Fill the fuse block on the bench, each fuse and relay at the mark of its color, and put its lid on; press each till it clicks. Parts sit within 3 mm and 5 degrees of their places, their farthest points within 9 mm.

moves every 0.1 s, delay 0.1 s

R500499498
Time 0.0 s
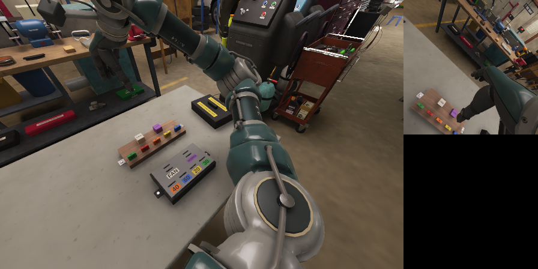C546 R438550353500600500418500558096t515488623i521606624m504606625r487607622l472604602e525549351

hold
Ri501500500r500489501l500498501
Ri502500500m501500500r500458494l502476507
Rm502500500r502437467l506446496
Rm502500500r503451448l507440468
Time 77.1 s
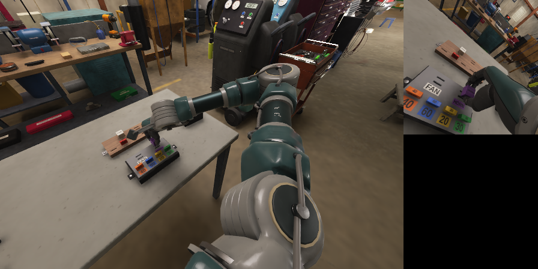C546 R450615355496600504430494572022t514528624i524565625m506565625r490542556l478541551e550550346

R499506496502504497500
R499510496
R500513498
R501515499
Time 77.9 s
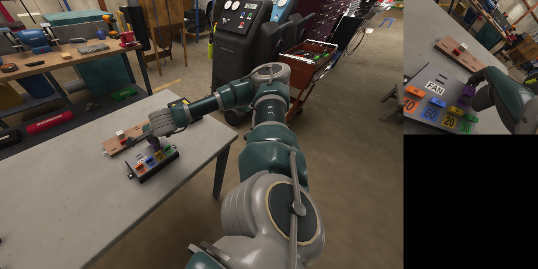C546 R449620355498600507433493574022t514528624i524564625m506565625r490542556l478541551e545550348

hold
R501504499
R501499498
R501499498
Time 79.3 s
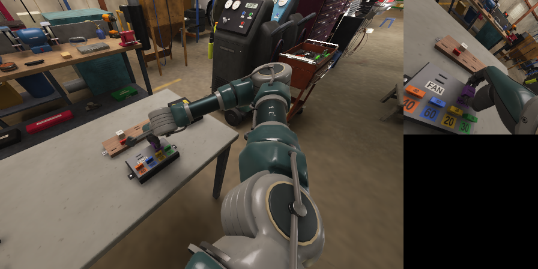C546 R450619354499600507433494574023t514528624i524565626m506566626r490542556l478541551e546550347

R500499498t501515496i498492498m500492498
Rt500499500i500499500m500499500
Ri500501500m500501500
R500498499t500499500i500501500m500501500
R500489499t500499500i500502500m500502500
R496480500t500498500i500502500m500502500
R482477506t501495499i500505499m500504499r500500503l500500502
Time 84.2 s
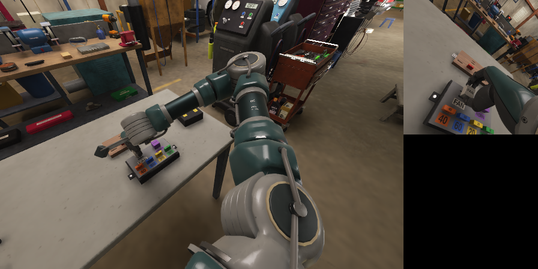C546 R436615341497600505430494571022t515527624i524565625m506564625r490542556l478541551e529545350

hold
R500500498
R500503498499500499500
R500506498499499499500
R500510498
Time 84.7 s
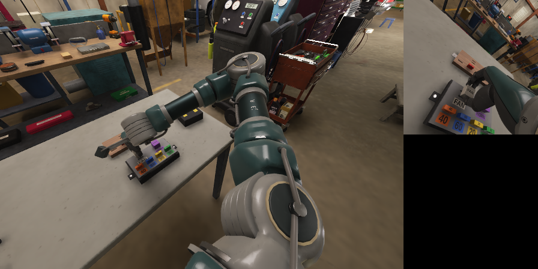C546 R435616341497600504430496571022t515527624i524565625m506564625r490542556l478542551e529545350

R500513498500499500500
R501515498
R501514498
hold
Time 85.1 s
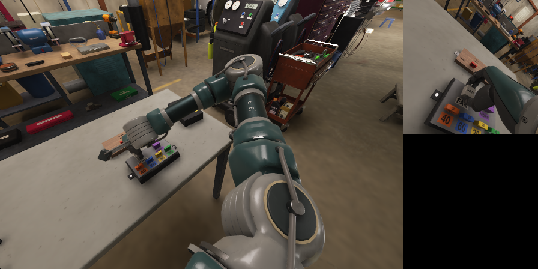C546 R435620341497600504429495570022t514528624i524565625m506564625r490542556l478542551e528547351

hold
R501504498
R502500498
R501499498
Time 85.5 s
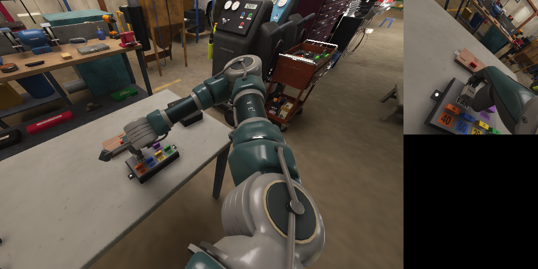C546 R435620341497600504429495570022t514528624i524565625m506564625r490542556l478542551e528547351

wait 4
R501499498
R501498498
hold
hold
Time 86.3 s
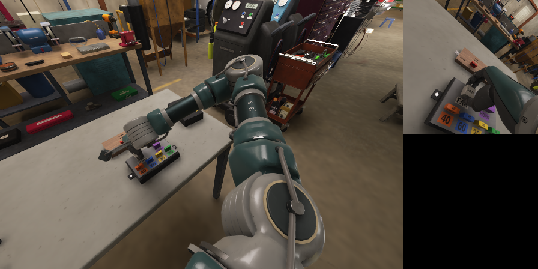C546 R436619341497600503429496570022t515528624i524565625m506565626r490542556l478542551e529547350

hold
R501499498t501515496i499493498m500492497
R501500498t500499500i500499500m500499500
Ri500501500m500501500
R500498498t500499500i500501500m500501500
R500489498t500498500i500502500m500501500
R501478501t500497500i500502500m500502500
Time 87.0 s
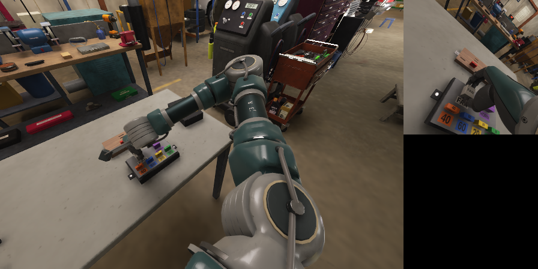C546 R436619340498600503429496570027t515526624i524568626m506568626r490542556l478542551e529546350

R507471513t500495500i500505500m500506499r500500503l500499503
R513472526500502500500i500503500m500505499r500499504
R516482533500507500500t500498500m500502499r500497504l501498506
R516493531501513500500r500499505l501499504
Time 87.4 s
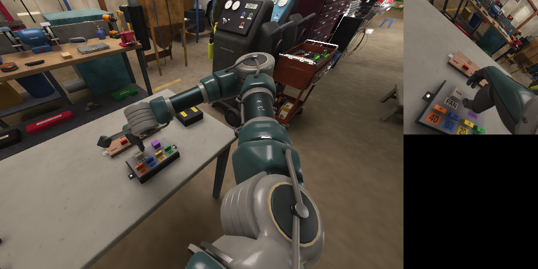C546 R439608348497600503431496572036t514521624i524572626m506573625r490541559l478540554e538545349

R513498526501517500500r500500504l500500503e507500499
R510499521501519500500r500501503l500500502e499497500
R509500518501519500500r500500502
R510500518501518500500r500500502l501500501
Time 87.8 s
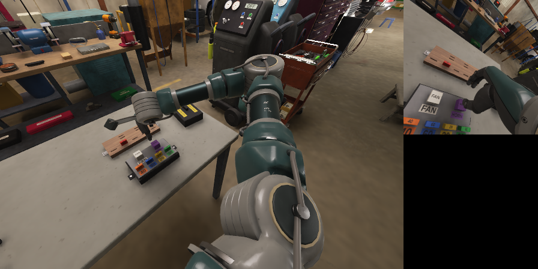C546 R444608359498600504451495587036t514521624i524572626m506572625r490541564l478540558e538545348

R510499519501518500500l501500501
R509499518501519500500r500500501
R509499518501519500500
R509499518501518500500
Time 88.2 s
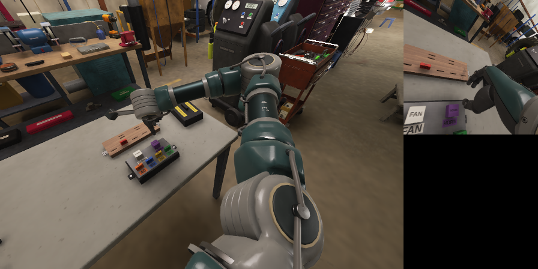C546 R448607368499600505476494597036t514521624i524572626m506572625r490540566l479539559e536545349

R510500518501518500500
R510500518501519500500
R509499518501519500500
R509499518501518500500e490497501
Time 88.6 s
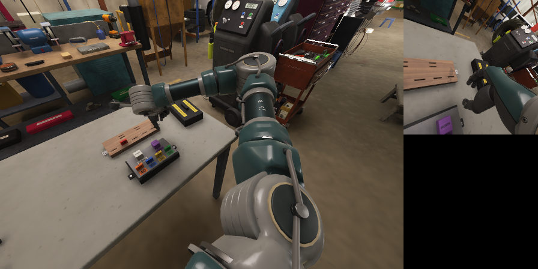C546 R453608376500600506503494600036t514521624i524572626m506572625r490540566l479539559e533545349

R509499518501518500500e489497501
R510499518501518500500e489498501
R509499518501518500500
R510499518501519500500
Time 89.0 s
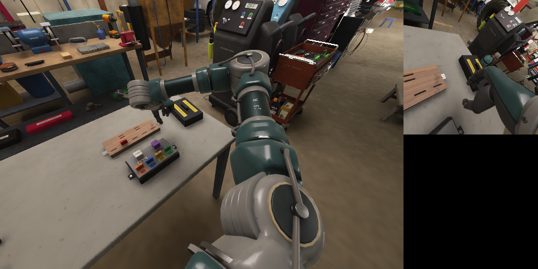C546 R457608384502600507530493595036t514521624i524572626m506572625r490540566l479539559e529544350

R509499518501519500500
R509499518501518500500
R510499518501518500500
R510499518501518500500
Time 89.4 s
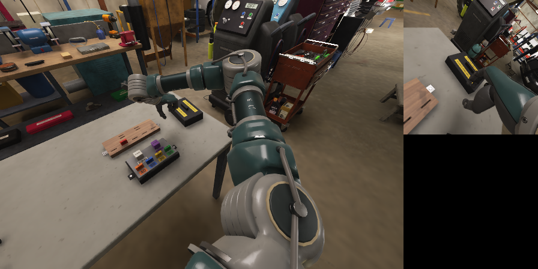C546 R461607393504600507554492584036t514521624i524572626m506572625r490540566l479539559e524544350

R510499518501519500500
R510499520501518500500
R512499526501516500500
R516499532501514500500
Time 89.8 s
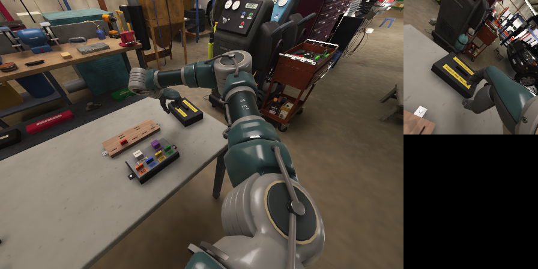C546 R465607402505600507575492566036t514521624i524572626m506572625r490540566l479539559e518545350

R519500537501509500500
R520502539
R517504532
R512505521
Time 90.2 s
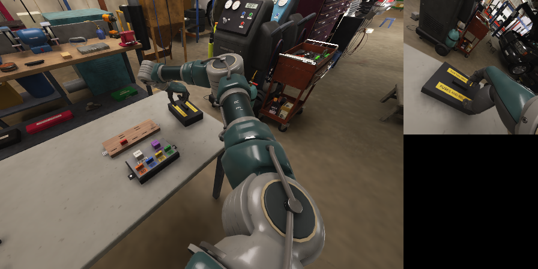C546 R473608417506600506582492557036t514521624i524572626m506572625r490540566l479539559e515547350

R505505509
R501503502
hold
hold
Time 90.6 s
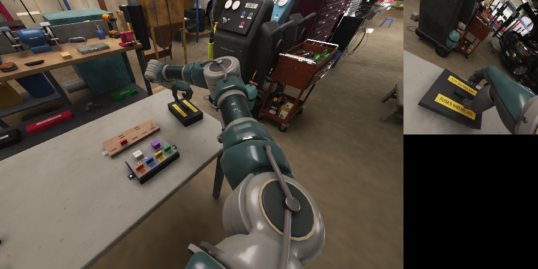C546 R475610422506600507581491558036t514521624i524572626m506572625r490540566l479539559e514548350

hold
R503508498499499500500
R504516498499498500500
R503519499
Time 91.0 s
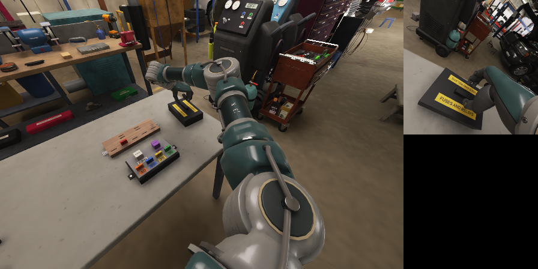C546 R476614422506600506580492559036t514521624i524572626m506572625r490540566l479539559e515550350

R502516499
R501510498
R500504498
hold
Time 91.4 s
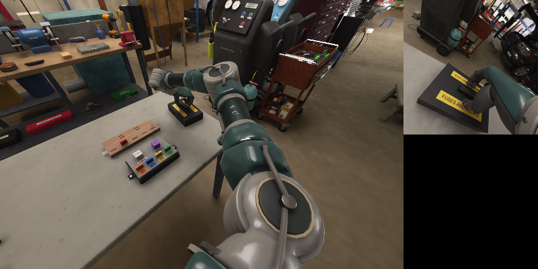C546 R476619422506600506580492559036t514521624i524572626m506572625r490540566l479539559e514552350

hold
Rt501503500i500496500m500498500
Rt501505500i500494500m500495500
Ri500494500
Rt500504500i500494500m500495500
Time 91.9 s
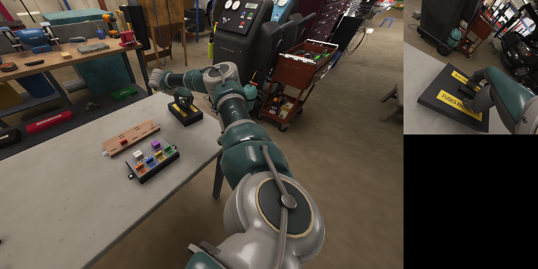C546 R476619422506600506580492559028t515525624i524567626m506569625r490540566l479539559e514552350

Rt500504500i500494500m500495500
Rt500504500i500494500m500495500
Rt500504500i500494500m500495500
Rt500504500i500494499m500495500
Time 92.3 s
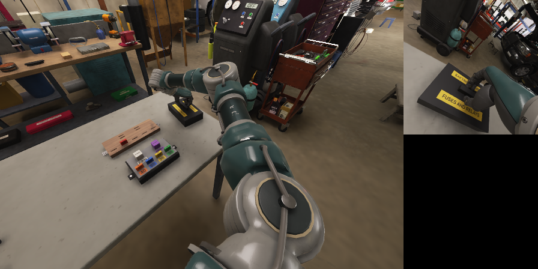C546 R476619422506600506580492559017t515529624i524560626m506563625r490540566l479539559e514552350

Rt500504500m500495500
Rt500499500i499499500m500495500
Rt500499500i499500500m500495500
Rt500506499i499497499m500498499
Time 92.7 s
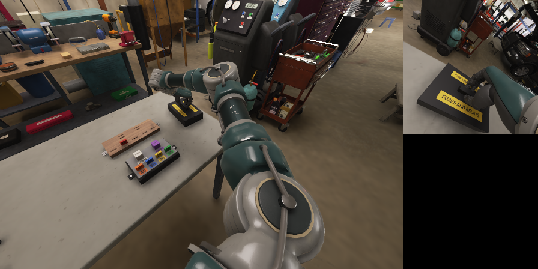C546 R476619422506600506580492559012t515530625i524557626m506557626r490540566l479539559e514552350

Rt501517495i499492497m500495497r500500498l500500499
Rt502526491i498489496m499492495r500500497l500500497
Rt503526490i497487495m499489494r500500497
Rr500500497l501500498
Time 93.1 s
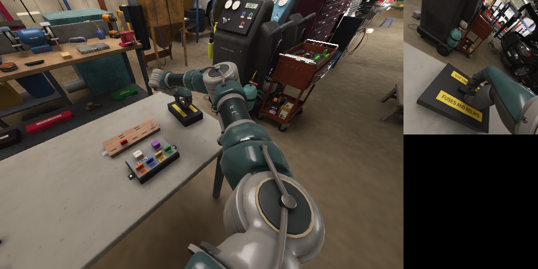C546 R476619422506600506580492559009t515533624i524556625m506557625r490540563l479539557e514552350

R501497498t503525490i498486494r500500497l501501498
R501487498l501501498
R500474498r500500497l500500498
R499458496i496487495m500488494l500500498
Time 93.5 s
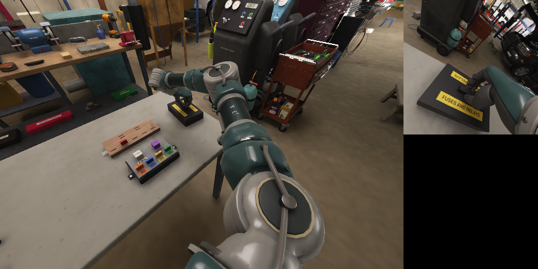C546 R476616422506600506580492559008t515533624i525555625m506557625r490540560l479540554e515550350

R498450491i496488495r500501497l500500498e504480499
R493459475e508479498
R487475459500499499500i497487495l500501498e510486498
R485489454500495499500
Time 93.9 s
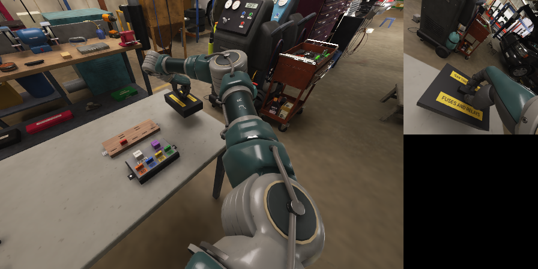C546 R474599415506600506580492559008t515533624i524556625m508557625r490541557l479540552e519542350

R486496458500491500500r500501499
R490499467499486500500
R493499475499482500500
R494500480500480500500t504526490r499501499l500501500
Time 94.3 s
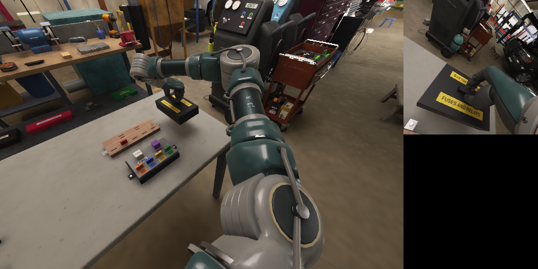C546 R468597400506600507569491571008t515533624i524556626m508557625r490542556l478541551e527541349

R495499481500480500500
R494499481500481500500
R494499481500481500500
R494499481499481500500
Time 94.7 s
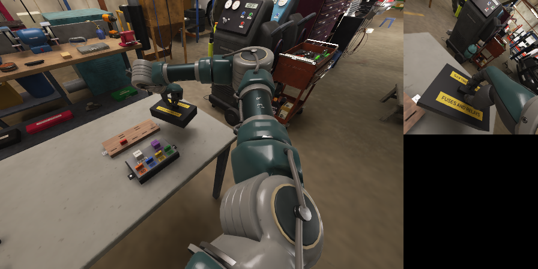C546 R466598392504600508546491588008t515533624i524556626m508556625r489543556l478542551e534542349

R495498481499481500500
R495498481500481500500
R495499481500480500500
R494499481500480500500
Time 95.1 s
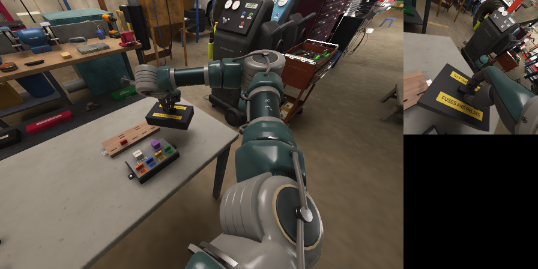C546 R463598385502600509520491598008t515533624i524556626m508556625r489543556l478542551e541544348

R494498481500481500500
R494498481500481500500
R495499482500481500500
R495499481500481501500
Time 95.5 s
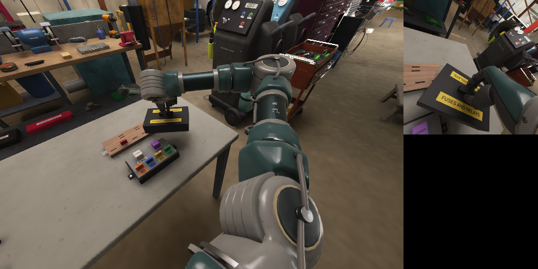C546 R460598378500600509491491599008t515533624i524556626m508556625r489543556l478542551e547546346

R495499481500480501500
R494499481500480500500t505526490
R494499481500481500500
R494499481500481500500
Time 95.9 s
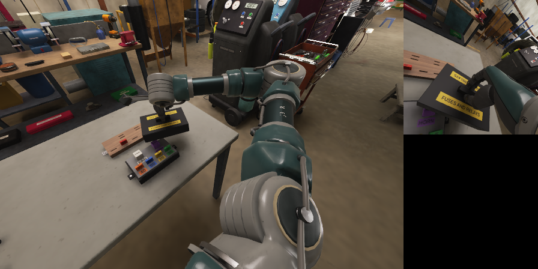C546 R458598370497600509463491592008t516533624i524556626m508556625r489543556l478542551e552549344

R495498481500481500500
R495498480499481500500
R493499477499482500500
R489499468500486500500e499497500
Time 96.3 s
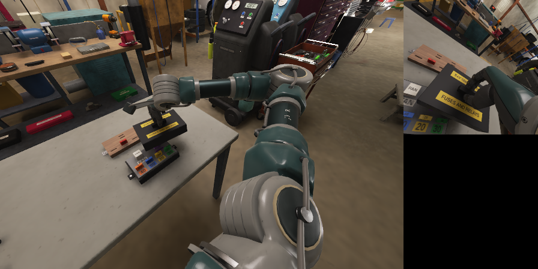C546 R455598362495600507439492579008t516533624i524556626m508556625r489543556l478542551e556550343

R486500459500491500500e490492504
R485505456e482490507
R487513459e478492508
R493519474
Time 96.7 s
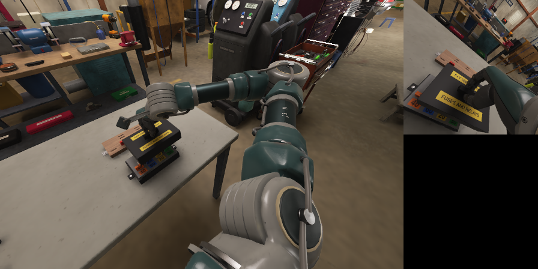C546 R449600346494600507430491571008t516533624i524556626m508556625r489543556l478542551e549547346

R498520490
R501514498
R500506499
hold
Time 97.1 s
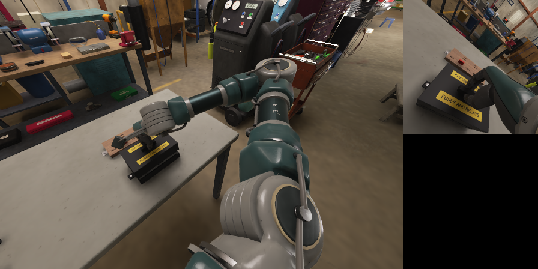C546 R448607342494600506430492571008t516533624i524556626m508556625r489543556l478542551e546547347

hold
hold
R501499499
hold
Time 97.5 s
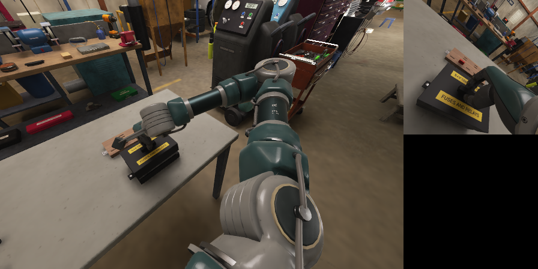C546 R448607342494600506430492571008t516533624i524556626m508556625r489543556l478542551e546547347

hold
R500500498
R499503499499500500500
R498507500498499501500
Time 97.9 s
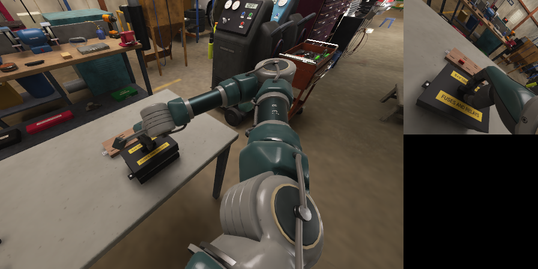C546 R448608342494600506430492571008t516533624i524556626m508556625r489543556l478542551e546548347

R499511500
R500513500
R500512499
R500512498
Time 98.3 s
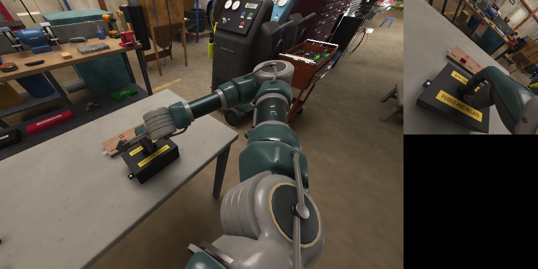C546 R447612343493600505430492571008t516533624i524556626m508556625r489543556l478542551e546549347

R501512498
Rt502526490m498489495
hold
hold
R501504499
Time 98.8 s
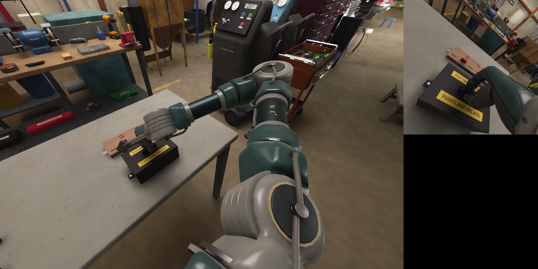C546 R447612343492600505430491571008t516533624i524556626m507556625r489543556l478542551e545549348

R501498499
R500497498
hold
hold
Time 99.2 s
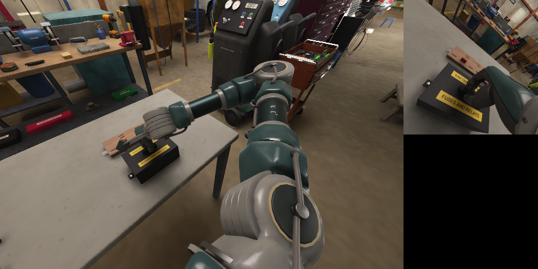C546 R448612343494600504430492571008t516533624i524556626m507556625r489543556l478542551e546549347

R500498498500500500500
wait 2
R500499498t502520493i498490496m499492496
R500500498t500507498i499497499m500497499
Rt500499500i500501500m500501500
R500498498t500499500i500501500m500501500
R501490499t500498500i500502500m500502500
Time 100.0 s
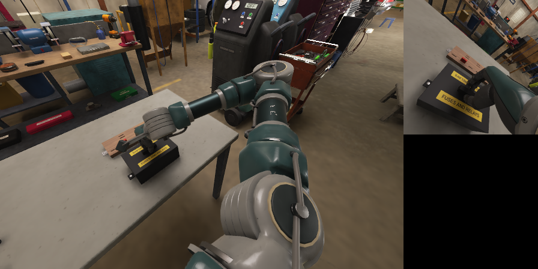C546 R447611343494600504430493571012t515531625i524558626m507558626r489543556l478542551e546549347

R501480499t500498500i500502500m500502500
R505469503t500495499i500506499m500506499r500499501l500499501
R510463508t500491500i500512500m500511500r501497503l500500503
R518462515t500487500i499515500m500515500r500498506l500499504
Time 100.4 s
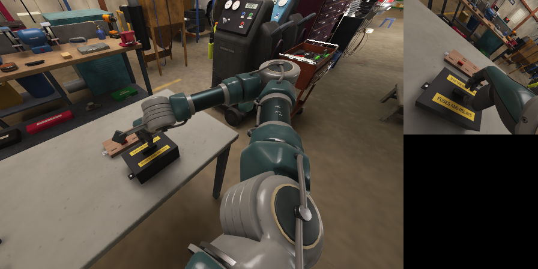C546 R450600345493600504430492571024t515526624i524565625m507565625r490541557l478542552e551548345

R524465520t500485500i499517500m499517500r500499504l501498506
R526470522t500486500i500514500m499515500r500500503
R524474521t500493500r500500502l500500502
R519480516t500497500m500504500r500500502l500500502
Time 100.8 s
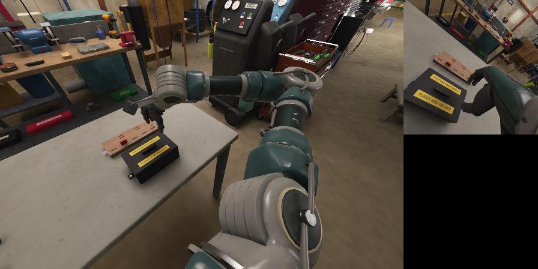C546 R460587354493600504430493571059t515509624i524583626m506584625r490540562l478540558e562552340

R513486510501500500500r500500502
R507492505r500500502
R504496502r500500502
Rr500500502l501499501
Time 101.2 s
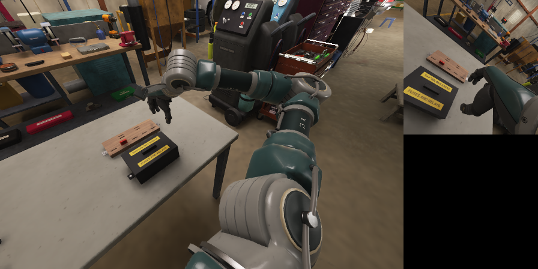C546 R464583357493600504430492571061t515509624i524584626m506585625r490540565l478540559e565554338

hold
hold
hold
hold
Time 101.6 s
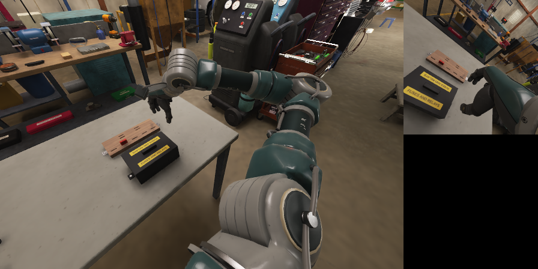C546 R464583357493600504430492571061t515509624i524584626m506585625r490540566l479539560e565554338

hold
hold
hold
hold
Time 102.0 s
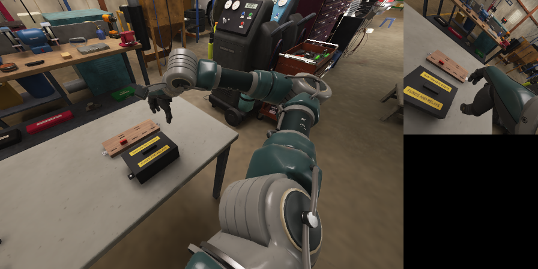C546 R464583357493600504430492571061t515509624i524584626m506585625r490540566l479539560e565554338

hold
hold
hold
hold
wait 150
done
